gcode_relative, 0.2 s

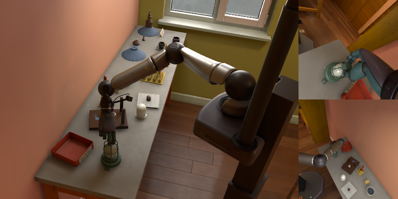R 475 280 140, 0 0 -100, -75 66 0, 25, tips 16 27 124, 24 67 125, 6 67 125, -10 40 62, -21 39 56. Base. Camera -238 965 1134, 48 -64 -61, -76 -64 7

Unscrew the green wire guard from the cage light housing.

G91 G1 X0.4 Y0.3 Z0.0 A-0.3 B-0.3 C23.5 S9.7
M100 (ring) 0.1 -0.1 -1.5
